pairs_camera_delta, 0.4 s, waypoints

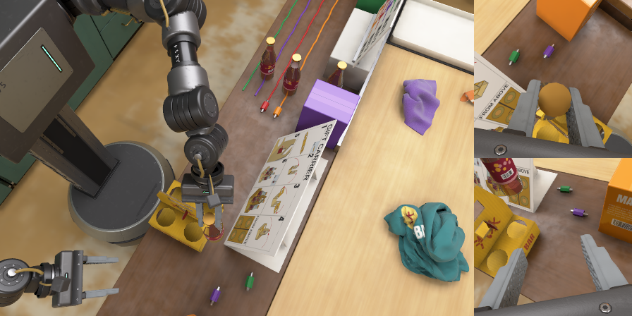R -291 275 806, 76 15 63, 14 91 -38, 58. L -64 146 805, -2 83 56, -100 -3 2, 28. Base. Camera 1125, -1 -38 -92

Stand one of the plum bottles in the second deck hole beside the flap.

R: position x=+0 y=-1 z=+0 rotation rx=+0.0 ry=+0.0 rz=-0.1 | L: position x=-54 y=+17 z=+51 rotation rx=-0.3 ry=+4.4 rz=+10.3 grip=-28 | base forward=+0 left=+0 turn_left=+0.0
